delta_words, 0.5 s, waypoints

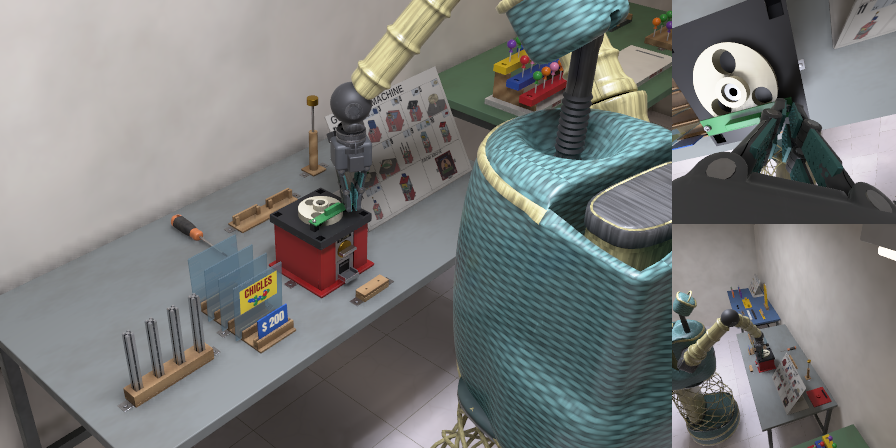R 31 1008 1620, 1 100 -3, 97 0 24, 7. Base. Camera 1191, 0 55 83, 100 0 0

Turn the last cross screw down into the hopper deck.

R down 1 tipaway 0 open 15 B500500500
